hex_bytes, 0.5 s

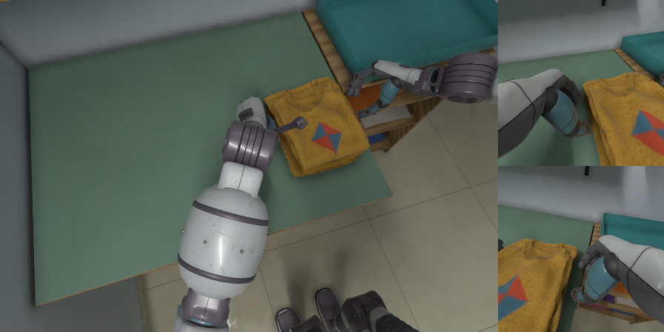R 313 664 465, -41 91 -13, -24 3 97, 53, tips 22 21 153, 30 94 155, 6 94 155. L 65 665 377, 40 90 16, 43 -3 -90, 53, tips 22 -21 153, 29 -94 154, 6 -95 154. Base. Camera 721, 2 93 38, 100 -2 0

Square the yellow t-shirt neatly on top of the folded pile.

8228828137E772F7FC8F080080080080080080080080080080C77180C8008008008EC800800800800800800800800800800800800
